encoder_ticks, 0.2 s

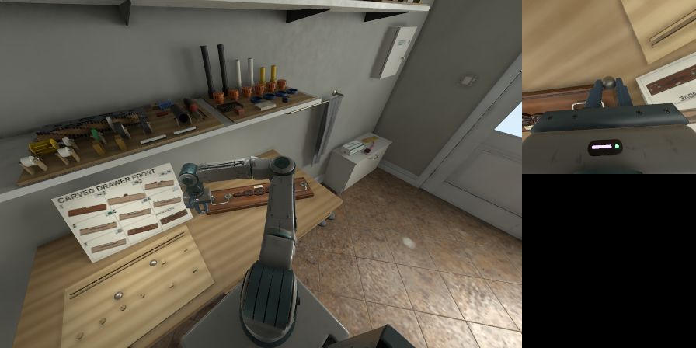R joints 57 84 88 110 -84 86 -94, 538 -35 97, -1 1 -100, 54 84 0, 24. Torso joints 590. Base. Camera -14 94 768, 55 -50 -67, -67 -74 0
2691,3002,3053,3301,1088,3030,978,24,590,0,0,2048

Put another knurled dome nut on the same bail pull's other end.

2744,3008,3056,3249,1087,3041,697,10,588,0,0,2048
